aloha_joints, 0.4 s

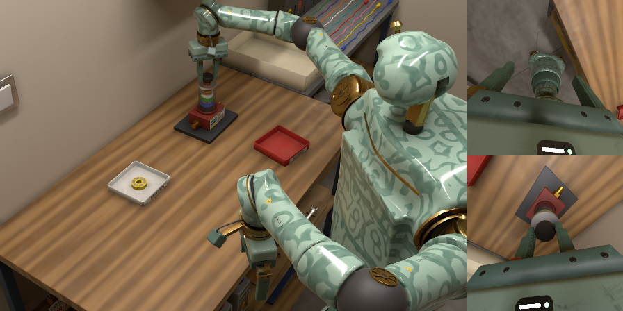R joints 36 93 -29 68 -124 111 -158, 341 -693 184, 1 0 -100, 99 15 1, 37. L joints 124 31 -106 115 138 -94 108, 399 101 237, 0 0 -100, 0 -100 0, 110. Torso joints 334. Base. Camera 628 762 1118, -20 -74 -64, -97 22 4
[2.156, 0.532, -1.856, 2.015, 2.410, -1.643, 1.885, 1.00, 0.636, 1.617, -0.508, 1.190, -2.157, 1.934, -2.752, 0.33, 0.334, 0.000, 0.000, 0.000]

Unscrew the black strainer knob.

[2.155, 0.533, -1.856, 2.015, 2.410, -1.643, 1.884, 1.00, 0.642, 1.628, -0.527, 1.198, -2.130, 1.913, -2.399, 0.44, 0.334, 0.000, 0.000, 0.000]
